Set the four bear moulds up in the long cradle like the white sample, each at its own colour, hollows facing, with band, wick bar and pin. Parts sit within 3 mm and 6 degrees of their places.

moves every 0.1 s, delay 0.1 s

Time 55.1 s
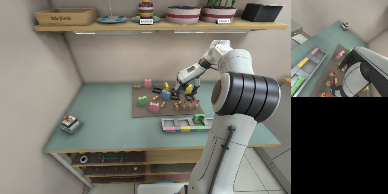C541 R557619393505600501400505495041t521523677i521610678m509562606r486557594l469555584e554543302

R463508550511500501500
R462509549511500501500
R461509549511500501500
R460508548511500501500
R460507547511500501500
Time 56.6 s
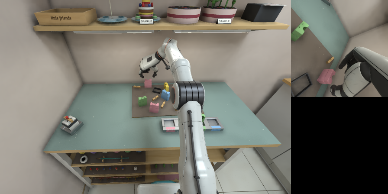C541 R504624455504592540400506496041t521523677i521610678m509562606r486557594l469555584e538568332

hold
R501499499
hold
R502499499
hold
hold
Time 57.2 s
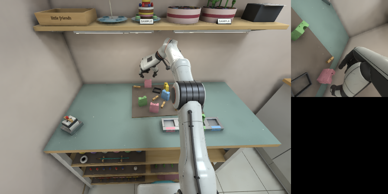C541 R504624455503591541400505496041t521523677i521610678m509562606r486557594l469555584e538568331

hold
R499504499
R499510498500499500500
R499517498
R500521499t500504500i500497500
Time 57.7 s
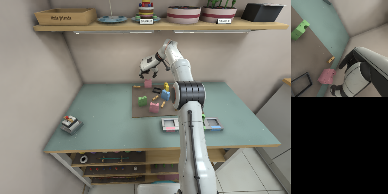C541 R504627455503591540400505496041t521523677i521610678m509562606r486557594l469555584e538568331

R500518499t500506500i500495500
R500511499i500495500
R500504499t500505500i500495500
Rt500504500i500495500
Rt500504500i500495500
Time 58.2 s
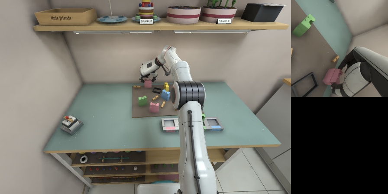C541 R504635455503591541400505496033t521529677i521605678m509562606r486557594l469555584e538568331

Ri501496499m500500499
Rt501509498i501490498m500500496r500501497l501501497
Rt502516497i502484497m500499495r500500496l501501496
Rt502517497i502484497m500500495r500500496
Rt501518497i502483497m500500495r500500496l501501496
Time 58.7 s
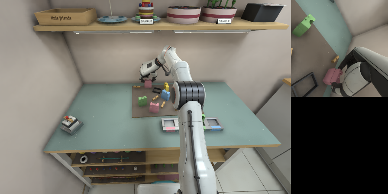C541 R504635455503591541400505496029t522531676i522601678m509561601r486557590l470556581e538568331

Rm500500495r500500496
Rm500500496r500500496l501501497
R501496499i502482496m500500496r500501496l500501497
R501492499m500500496r500501496l500501497
R502484496
